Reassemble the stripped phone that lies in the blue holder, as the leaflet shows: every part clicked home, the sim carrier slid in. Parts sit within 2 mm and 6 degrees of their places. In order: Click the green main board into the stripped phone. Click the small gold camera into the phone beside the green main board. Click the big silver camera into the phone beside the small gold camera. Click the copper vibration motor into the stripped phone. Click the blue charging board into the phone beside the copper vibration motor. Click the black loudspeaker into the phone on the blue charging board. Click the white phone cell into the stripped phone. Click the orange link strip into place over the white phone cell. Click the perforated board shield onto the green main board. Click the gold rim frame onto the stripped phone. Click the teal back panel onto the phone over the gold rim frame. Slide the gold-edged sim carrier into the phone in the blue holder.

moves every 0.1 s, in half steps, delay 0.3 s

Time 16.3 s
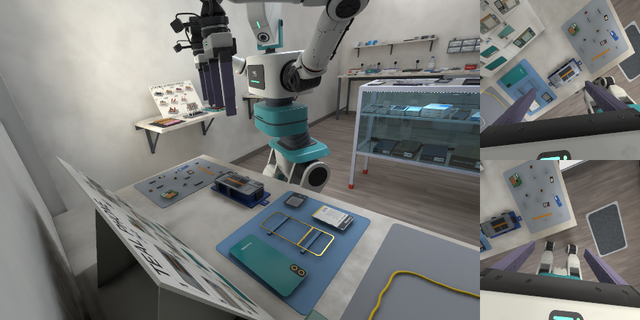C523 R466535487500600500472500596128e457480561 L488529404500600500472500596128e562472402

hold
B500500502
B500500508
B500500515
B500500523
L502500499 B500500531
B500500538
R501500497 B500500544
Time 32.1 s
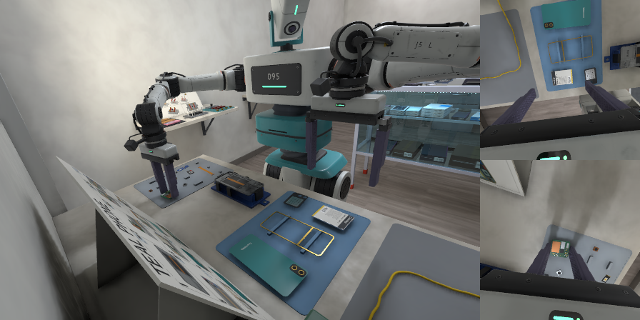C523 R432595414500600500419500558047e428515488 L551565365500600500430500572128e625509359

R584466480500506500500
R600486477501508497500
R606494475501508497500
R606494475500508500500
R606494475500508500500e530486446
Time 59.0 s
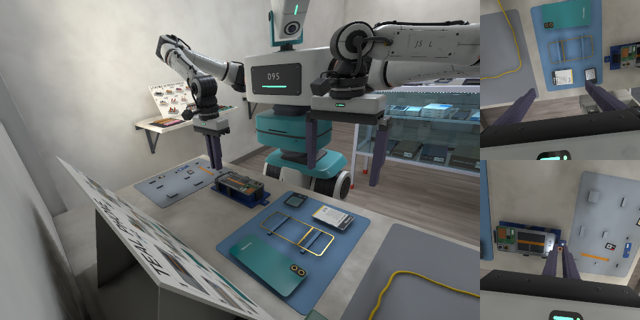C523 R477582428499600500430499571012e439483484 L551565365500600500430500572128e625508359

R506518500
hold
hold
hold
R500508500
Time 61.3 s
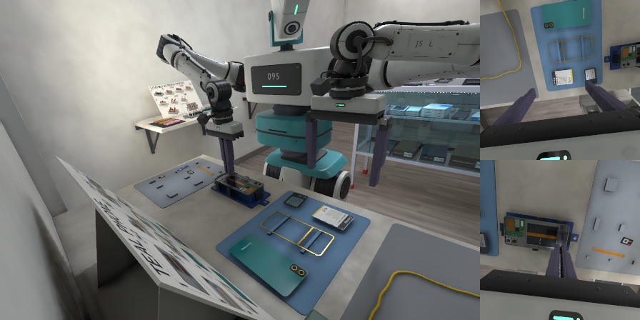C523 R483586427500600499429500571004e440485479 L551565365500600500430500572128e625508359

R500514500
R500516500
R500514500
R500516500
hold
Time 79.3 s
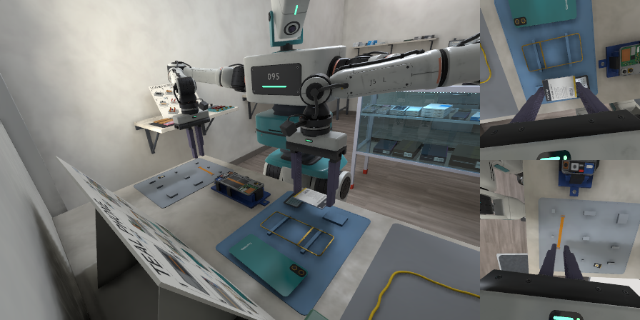C523 R451583462500600500423500436019e428506533 L534585378500600499432501574082e604508352

L418494563501498502500e393480508
L418494563e392484519
L418494563
L417492561501498502500
L419494561
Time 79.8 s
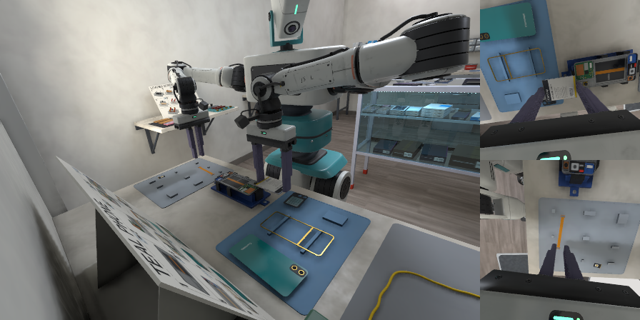C523 R451583462500600500423500436019e428506533 L511583396501600500431501572082e571503353

L426498556
L436504549
L459516530
L481524513e482508510
L494518502
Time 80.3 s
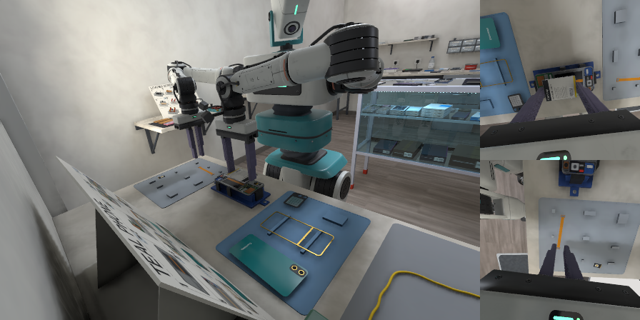C523 R451583462500600500423500436019e428506533 L490582412501600500430501572082e545503363

hold
hold
hold
hold
L499506498
L499514498500500500510
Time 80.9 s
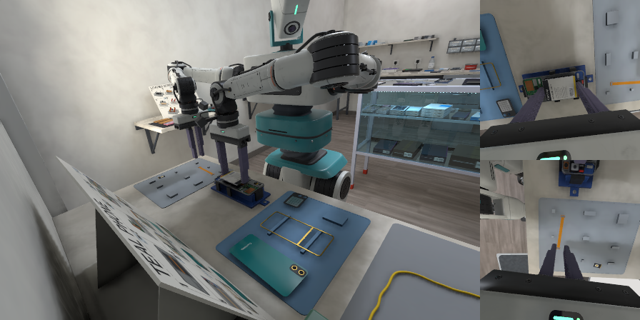C523 R451583462500600500423500436019e428506533 L488586414500600500430500572082e543504365

L500510500500500500508
hold
hold
L500500500
hold
hold
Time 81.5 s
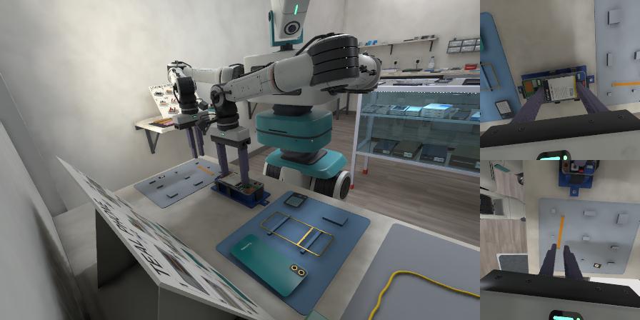C523 R451583462500600500423500436019e428506533 L488588414500600500430500572090e543505365

L500494500
L500490500500500500460
L500494500500500500460
L502498499500500500471
hold
L500502500
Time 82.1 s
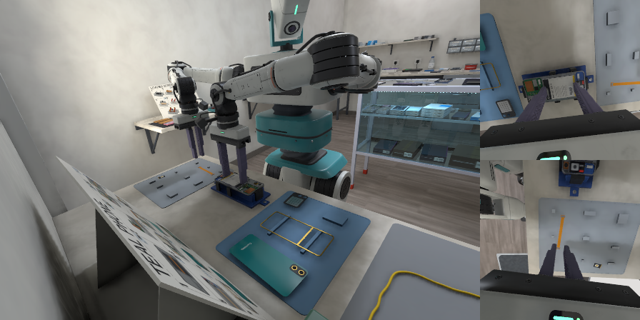C523 R451583462500600500423500436019e428506533 L488586414500600500430500572050e543505365

L498508501
L500514500
L500518500
L500520500
hold
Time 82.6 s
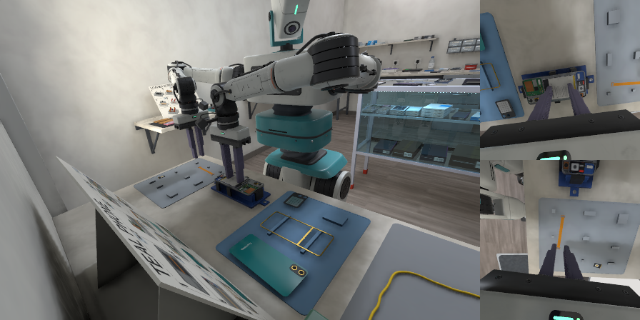C523 R451583462500600500423500436019e428506533 L488588414500600500430500572040e543505365

hold
L500500500
R499502498 L505482496500498500517
R508508491 L526466483
R518516484 L550464467e556474471
R527526472 L571480453500498500500e576480462
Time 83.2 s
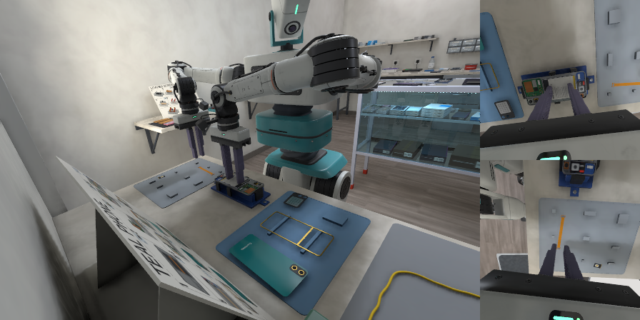C523 R451584462500600500423500436019e428506533 L488587414500600500430500572040e543505364

R529534467 L583496445502496499500e592494459
R522534478 L586502442501496497500
R511528490 L587504444499496498500
R503516497 L587504444
L586504442499496498500
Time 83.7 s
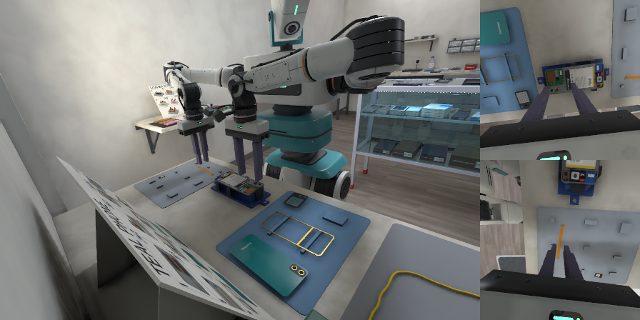C523 R457590456500600500423500436019e426507522 L505582402499600500428499570057e566502354

L589504443
L587504444499496498500e620512505
L581502446
L574502450499498498500
L557504462499498498500
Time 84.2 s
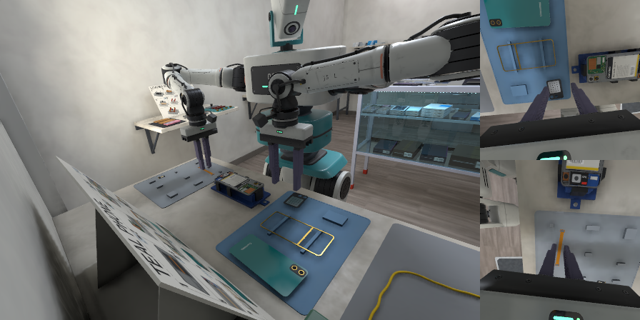C523 R458593455500600500423500436019e426508521 L529583386499600500426499567057e599506351

L538502475499498498500
L519500487
hold
hold
hold
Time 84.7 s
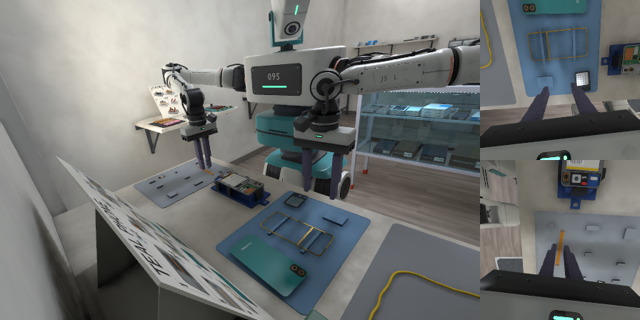C523 R458593455500600500423500436019e426508521 L545583376499600501425499566057e618511356

R500510500
R500518500
R498520501
R498518501
R500510500
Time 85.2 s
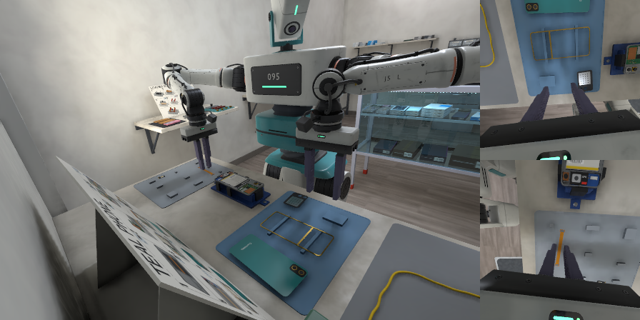C523 R458594455500600500423500436019e426508521 L545583376500600500425500566057e618511356

hold
R500502500500500500481
hold
hold
hold
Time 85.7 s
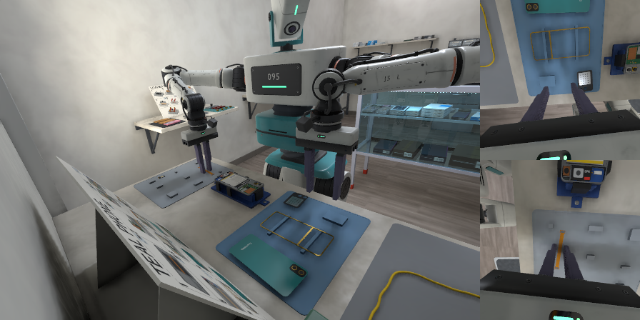C523 R457597455500600500423500436019e425510520 L545583376500600500425500566057e618511356

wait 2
R500498500
R500482500e501488504
R501460496e503476503
R512442479e503468482
R526436458500498500500e503464453
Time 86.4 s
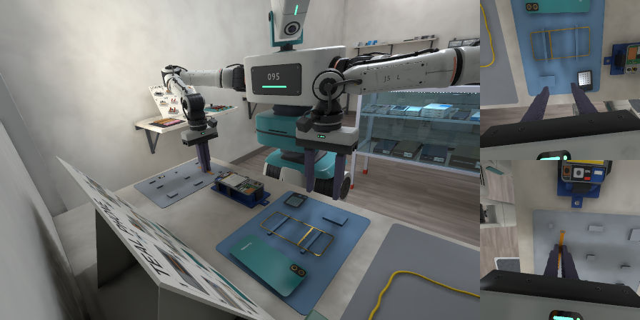C523 R458597456500600500423500436008e426509521 L545583376500600500425500566057e618510356

R539456432500496500500e505464418
R549480414500494500500e510478389
R555492406500494500500e517488380
R554494404499496498500e524494389
R554494404497496499500e531498397
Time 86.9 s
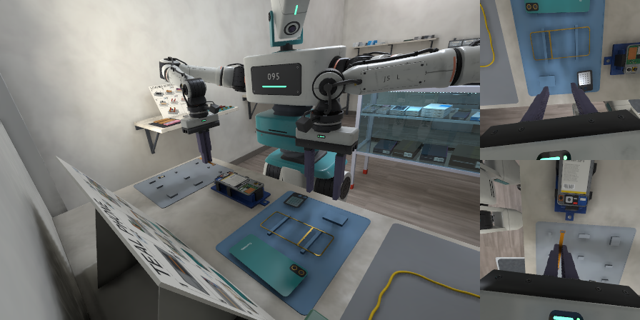C523 R464583444500600500424500435008e427500503 L545583376500600500425500566057e617510356

R555496406497494499500e539498403
R551498412497494499500
R542502425498496501500
R526516451498498501500
R511528477
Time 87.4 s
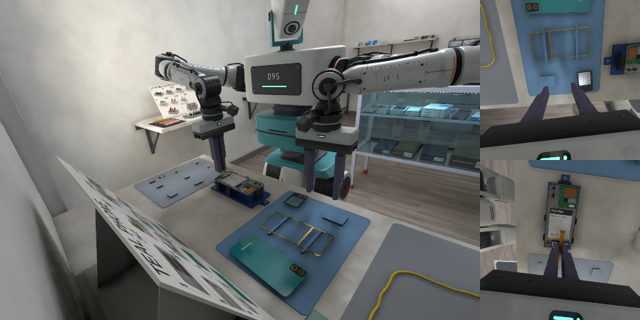C523 R479582418500600501428501431008e437499474 L545583376500600500425500566057e617511356

R502520493
R499506498
hold
hold
R500508500
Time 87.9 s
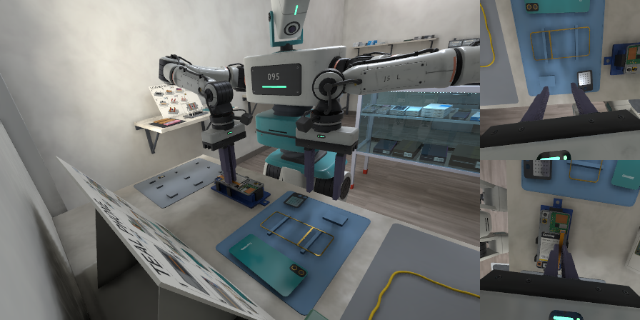C523 R485586408500600500429500430008e441502467 L545583376500600500425500566057e618511356

R500514500500498500510
R501510502500498500508
R501504502500500500500
hold
hold
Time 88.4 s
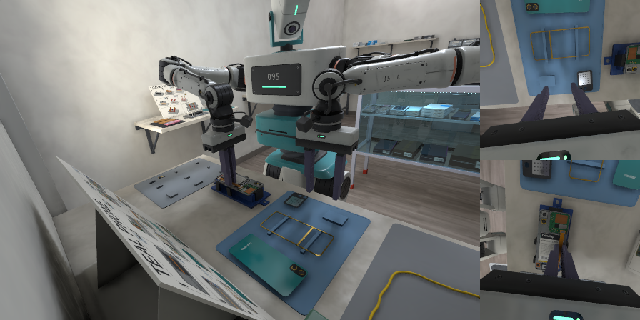C523 R485588409500600500429500429017e441503467 L545583376500600500425500566057e618511356

R499496498
R498492501500500500491
R495494504
R491498505
R493500504
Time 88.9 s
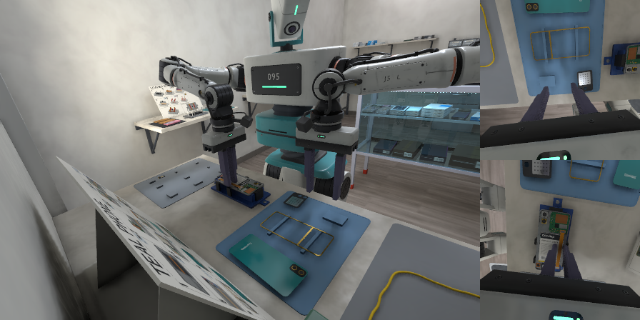C523 R484587409500600500429500430004e440503467 L545583376500600500425500566057e618511356

hold
hold
R500500500500500500495
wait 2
R500506500
R499512498
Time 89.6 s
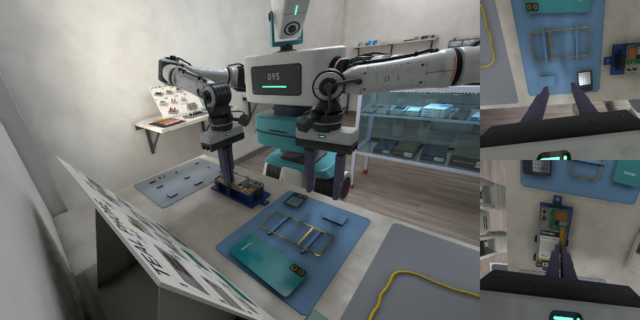C523 R483587409500600500429500430004e440503468 L545583376500600500425500566057e618511356

R499514498
R500516500
hold
R500516500
hold
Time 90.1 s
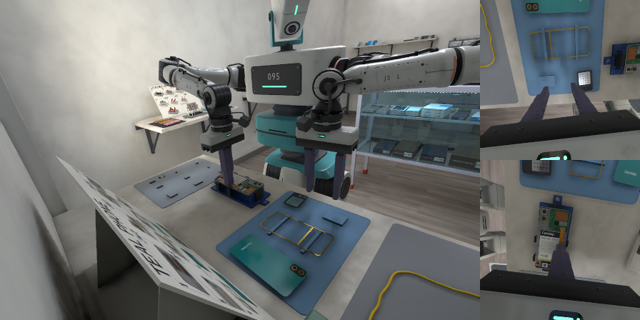C523 R483588409500600500429500430000e440503468 L545583376500600500425500566057e618510356

hold
R500498500e501490502 L490506508
R496480501500502500533 L479510520
R475468515 L467516534
R451468531500504500500 L456520544
R430484542499506498500 L451524548
R419500548499506498500e462500576 L454524545e420492489
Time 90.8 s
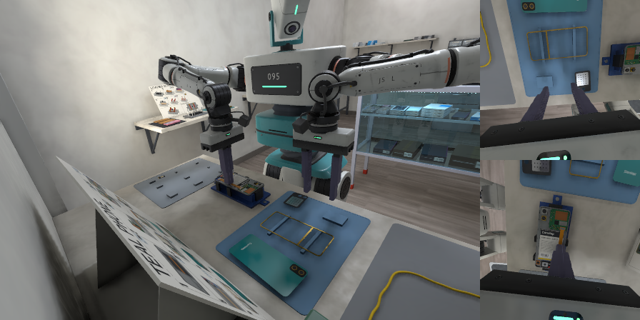C523 R482585410500600500429500430000e439501471 L542585379500600500425500566057e611510353

R414508552500506500500 L470524531
R416508551501506502500 L488524515
R416510551503506501500 L497516505
R416510551503506501500e483510571
R414508552500508500500e489506569
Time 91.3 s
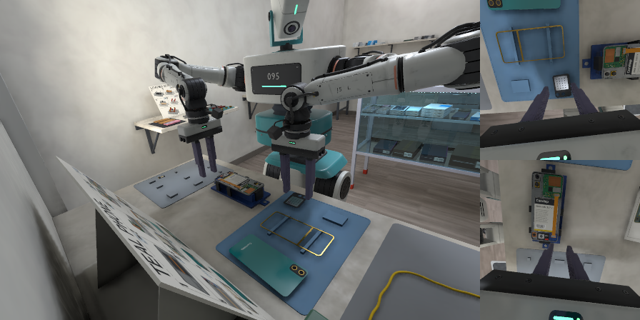C523 R461583423500600499425499434033e429502492 L532592390500600500425500566057e593509350

R416506551500508500500
R416508551501506502500
R416510551503506501500
R414508552500508500500
R418508551500508500500e503508547
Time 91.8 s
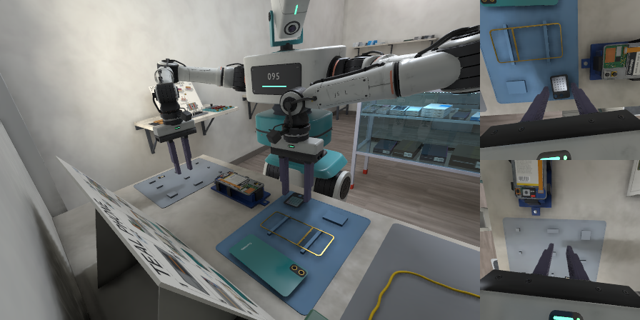C523 R438585437500600499421500439033e426505512 L532593390500600500425500566057e593510350

R428514545501506502500
R444518533501504502500
R466526520
R485528507
R494518502
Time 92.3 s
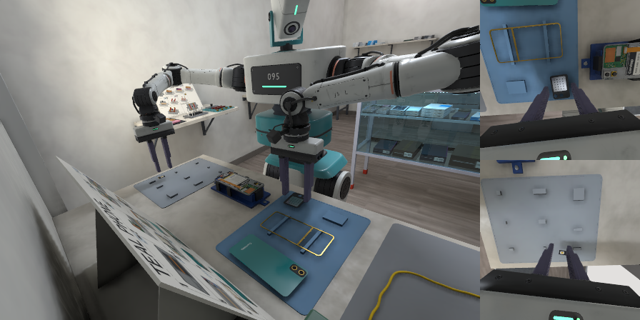C523 R416589450500600500417500444033e426509524 L532593390500600500425500566057e593510350

hold
R502500499
R502500499
hold
hold
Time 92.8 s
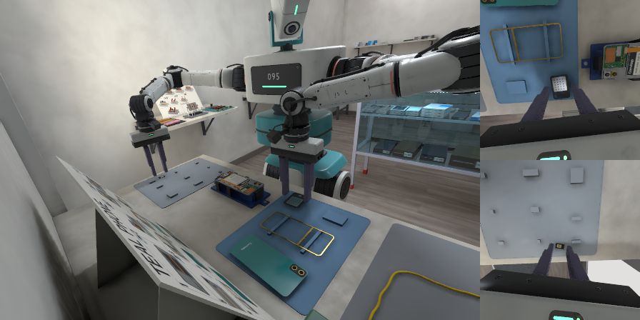C523 R413593452500600500417500445033e426510524 L532593390500600500425500566057e593510350

L500512500
L501522502500500500480
L499516503
hold
L499500498
